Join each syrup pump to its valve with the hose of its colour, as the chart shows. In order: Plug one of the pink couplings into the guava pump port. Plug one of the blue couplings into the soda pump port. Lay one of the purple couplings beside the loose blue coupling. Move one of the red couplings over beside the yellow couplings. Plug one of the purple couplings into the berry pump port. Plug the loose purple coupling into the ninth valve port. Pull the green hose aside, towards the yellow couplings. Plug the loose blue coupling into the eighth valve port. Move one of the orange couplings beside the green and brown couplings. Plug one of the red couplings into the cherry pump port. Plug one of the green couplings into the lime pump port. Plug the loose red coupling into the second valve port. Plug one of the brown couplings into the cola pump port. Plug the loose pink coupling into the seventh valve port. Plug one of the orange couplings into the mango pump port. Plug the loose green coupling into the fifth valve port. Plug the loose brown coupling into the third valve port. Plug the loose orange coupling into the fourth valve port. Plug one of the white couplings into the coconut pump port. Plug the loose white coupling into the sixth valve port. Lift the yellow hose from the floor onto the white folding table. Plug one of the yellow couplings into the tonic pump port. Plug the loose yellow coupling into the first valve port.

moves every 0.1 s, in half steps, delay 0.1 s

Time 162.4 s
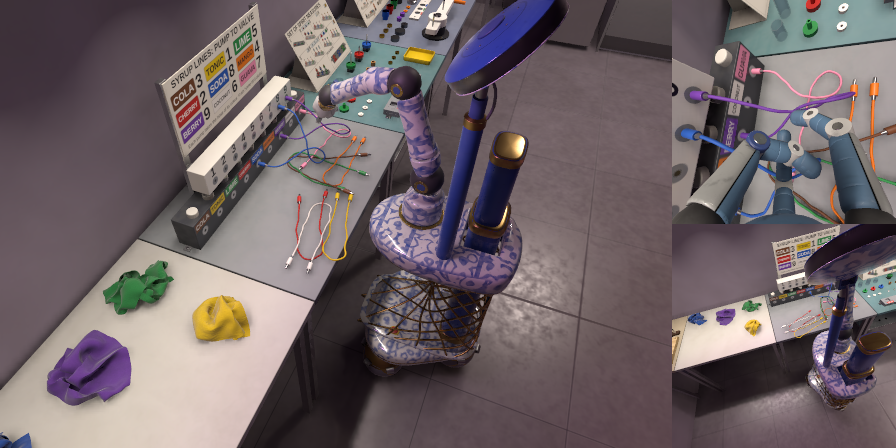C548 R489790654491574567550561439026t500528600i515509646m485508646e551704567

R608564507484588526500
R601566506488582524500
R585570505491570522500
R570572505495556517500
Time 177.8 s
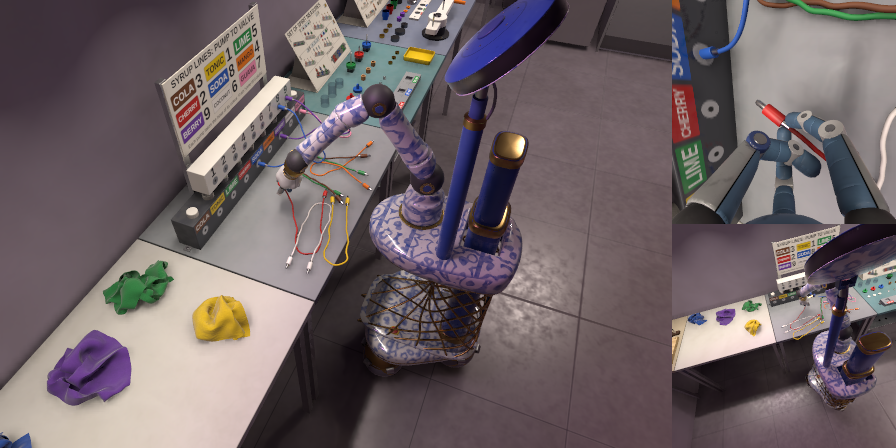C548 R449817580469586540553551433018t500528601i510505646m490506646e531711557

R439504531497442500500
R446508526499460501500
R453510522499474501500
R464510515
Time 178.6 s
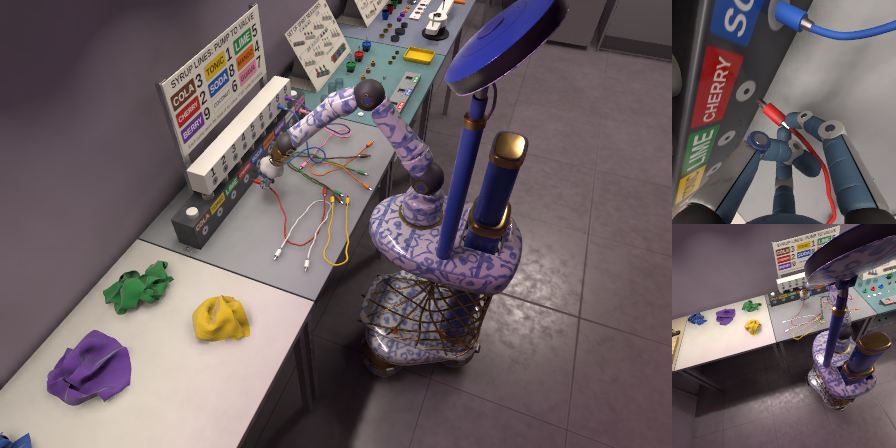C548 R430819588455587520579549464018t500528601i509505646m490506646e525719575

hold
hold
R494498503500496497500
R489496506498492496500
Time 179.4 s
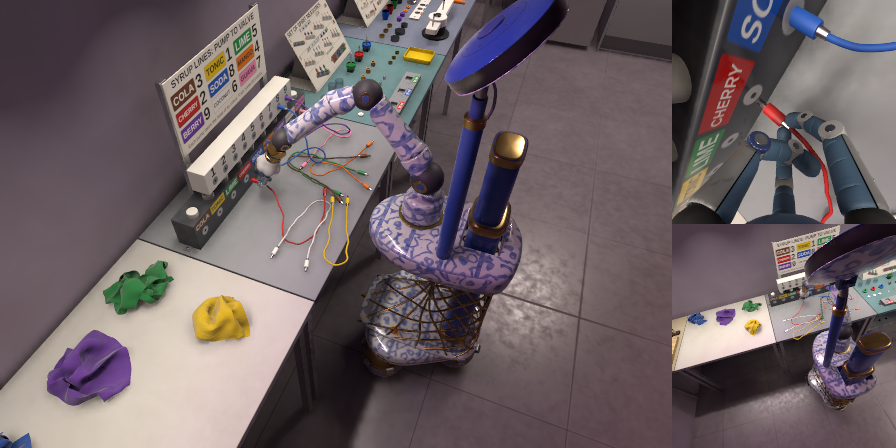C548 R427819590457589516583546468018t500528601i509505646m490506646e524721580

R489500506
R488498508
R485496508
R483496506
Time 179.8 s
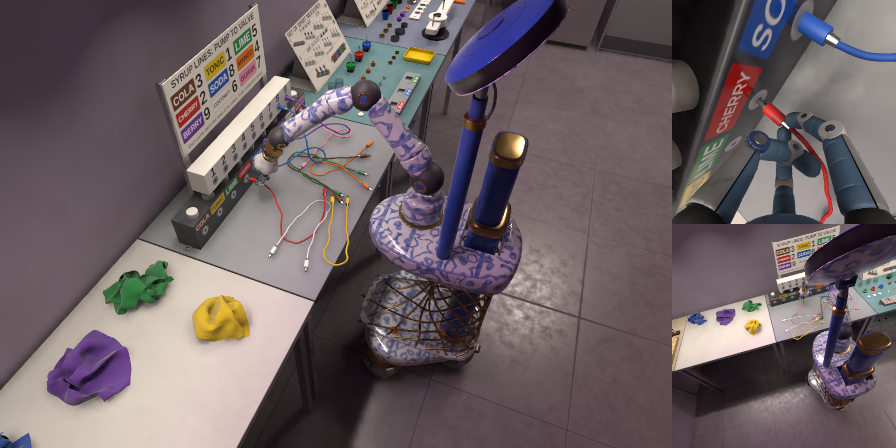C548 R425818591457589516583546469018t500528601i509505646m490506646e523723581

R482496508
R479496508
R476496508
R476496508501500501500
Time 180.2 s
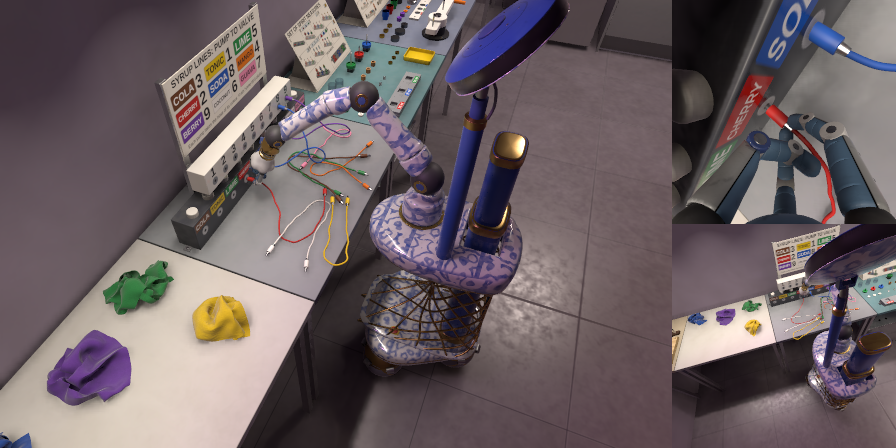C548 R422818592458589516583545468022t500528601i509509647m489510647e521725582

R476496511
R478496509t500500499i491489495
R481496509i491488495
R483496509
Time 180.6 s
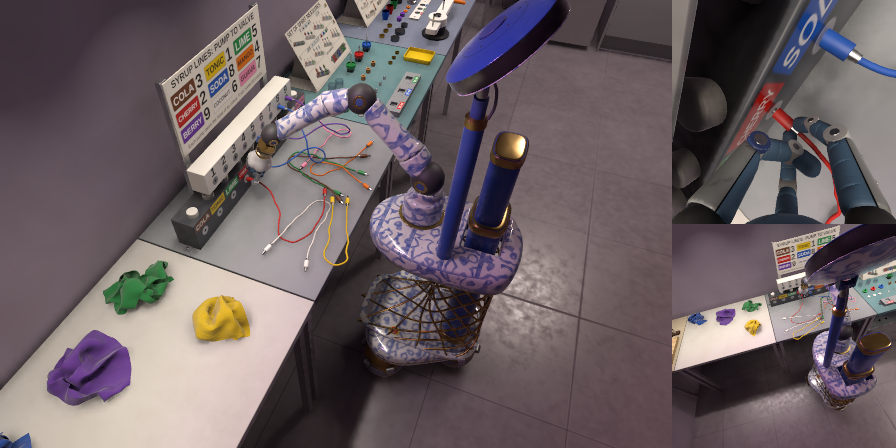C548 R419817593458590516584545468028t500528601i508516648m489515647e519728583

R487494505t500500501
R489492506
R489492506t500500502i491486494
R492494503
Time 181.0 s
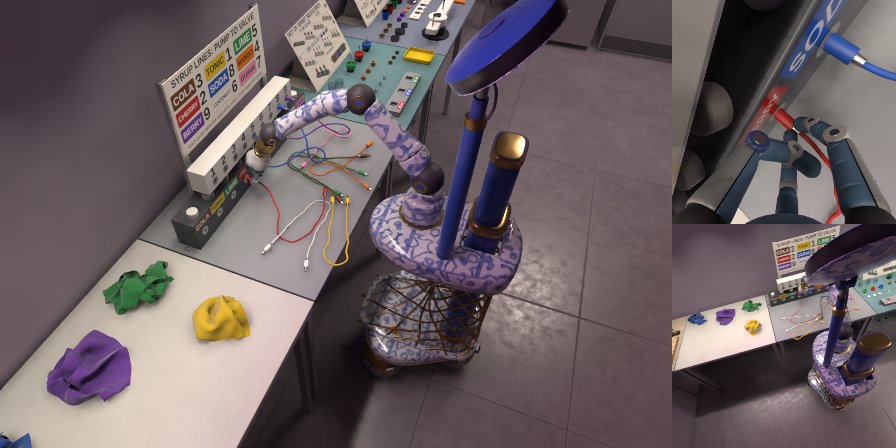C548 R419816594458590516584544469029t500528601i508518648m489516647e519728583

R503500500
R514508494
R520508494
R519508491i491493495m509497496
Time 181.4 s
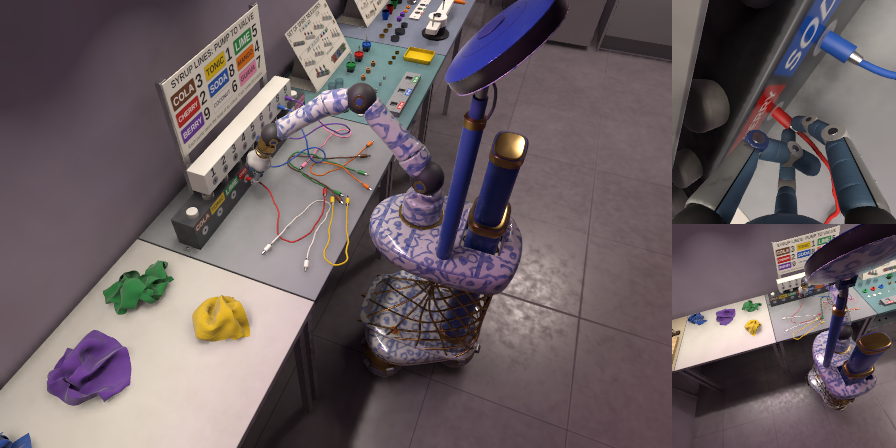C548 R420817593458589516583545469022t500528602i508511647m490511647e520726582

R514504494i492499497m507502497
Ri493503498
R503500500m507502498
Rt500500499
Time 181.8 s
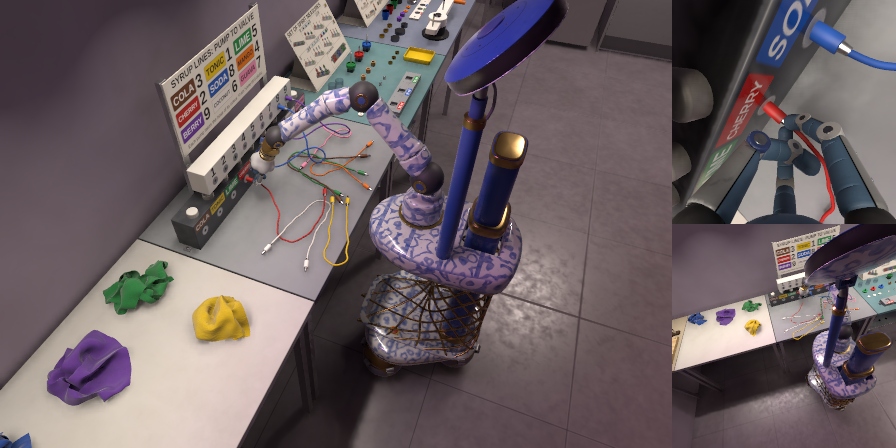C548 R422818592457589516583546469016t500528603i506505646m492508645e522724581

Ri508504500m492504500
hold
Ri509502499m492504499
Rt500500501i508502501m495502501
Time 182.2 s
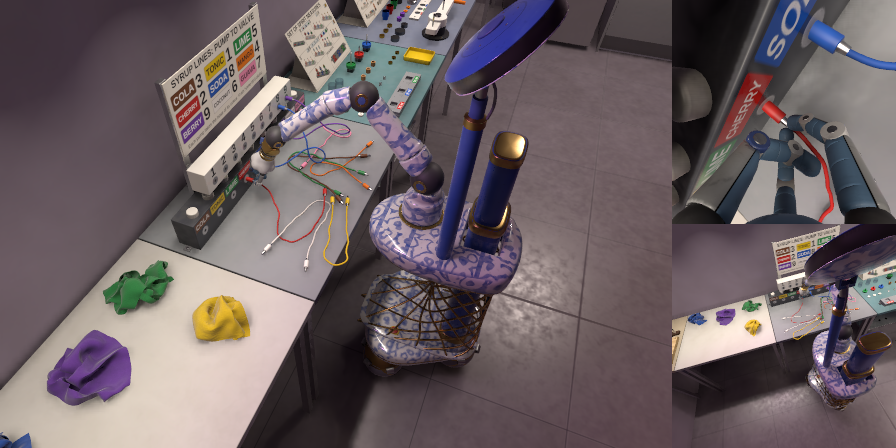C548 R423818592457589516583546469022t500528602i510509646m489510645e522724582

Ri503500501m498499501
Rm500498502
Rm501497501
Ri499499500
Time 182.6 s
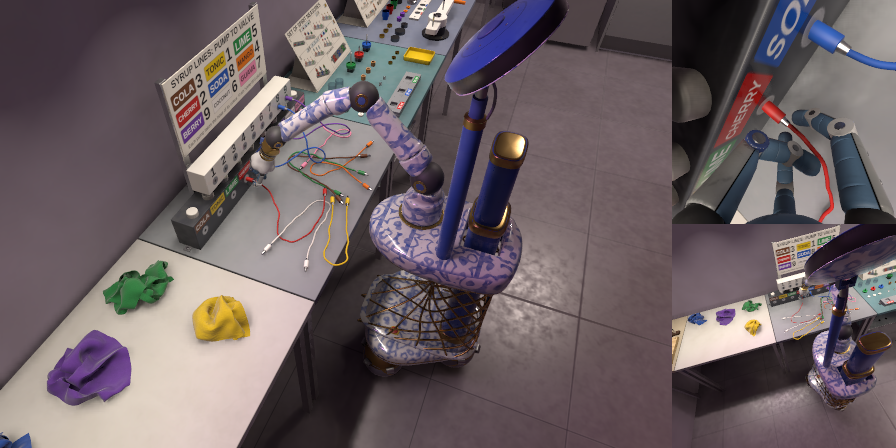C548 R423818592457589516583546469028t500528603i516510646m484510646e522724582

hold
hold
R504492498
R508484497
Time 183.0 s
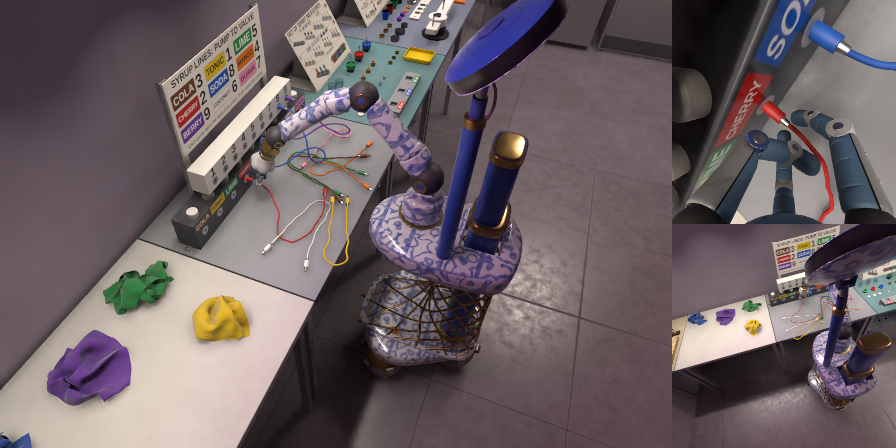C548 R423818592457589516583546469026t500528603i515509646m485509646e522724582

R520474494500502500500
R529466489500504500500
R544462491500514500500
R555464497500526500500
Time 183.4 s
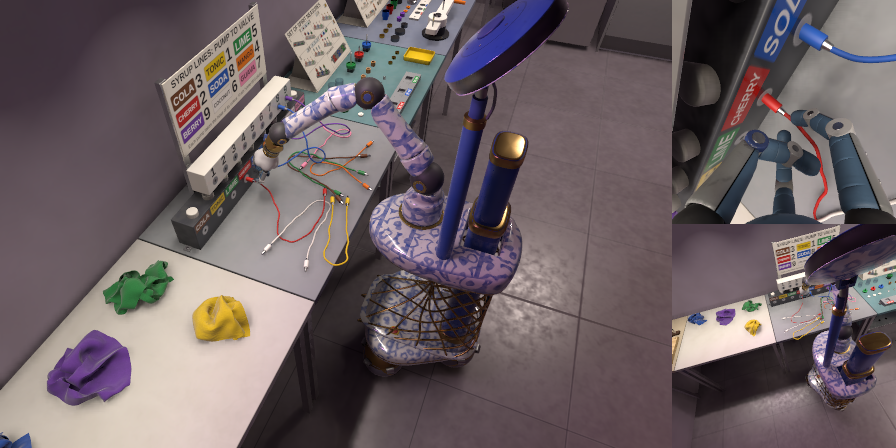C548 R427812590457589517582546467026t500528603i515509646m485509646e526720580

R565472503500542500500
R573480510500558500500
R576492519503572500500
R576502527503582500500
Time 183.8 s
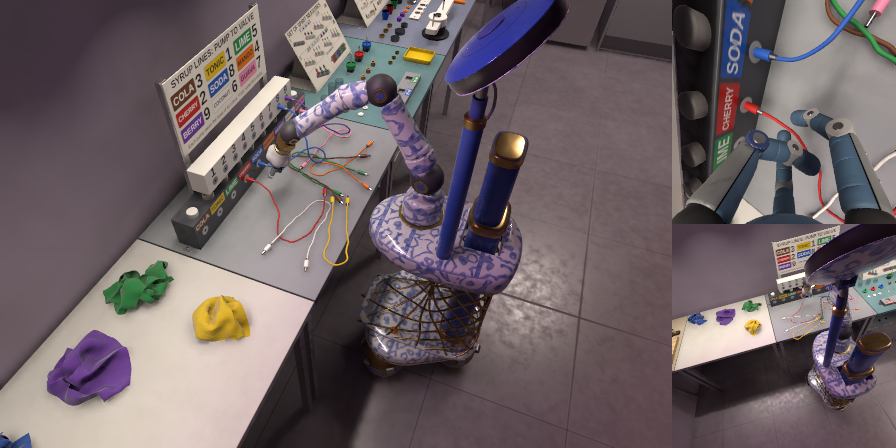C548 R442807592464588531566547441026t500528603i515509646m485509646e534712571

R575508531503588500500
R575508534503592500500
R573508533504592498500
R573508533504590498500
